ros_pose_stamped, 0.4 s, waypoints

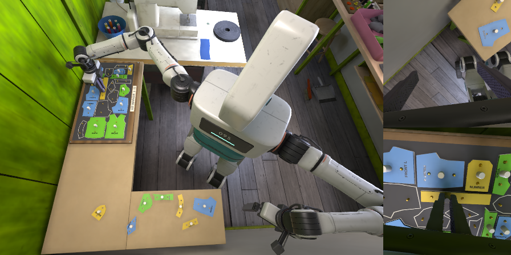R 120 -728 38, 0 0 -100, -89 -46 0, 12. L 300 280 200, 0 0 -100, 0 -100 0, 128. Base. Camera 440 -27 958, -39 -14 -91, -51 86 9
right_pose: {position: {x: 0.1196, y: -0.7281, z: 0.0384}, orientation: {x: 0.854, y: -0.520, z: 0.002, w: 0.001}}
right_gripper: {position: 0.0121}
left_pose: {position: {x: 0.3005, y: 0.2795, z: 0.1999}, orientation: {x: 1.000, y: 0.000, z: 0.000, w: 0.000}}
left_gripper: {position: 0.1280}
base: {forward: 0.0000, left: 0.0000, turn_left: 0.000}

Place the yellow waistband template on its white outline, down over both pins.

right_pose: {position: {x: 0.1196, y: -0.7281, z: 0.0386}, orientation: {x: 0.854, y: -0.520, z: 0.002, w: 0.001}}
right_gripper: {position: 0.0261}
base: {forward: 0.0000, left: 0.0001, turn_left: 0.000}
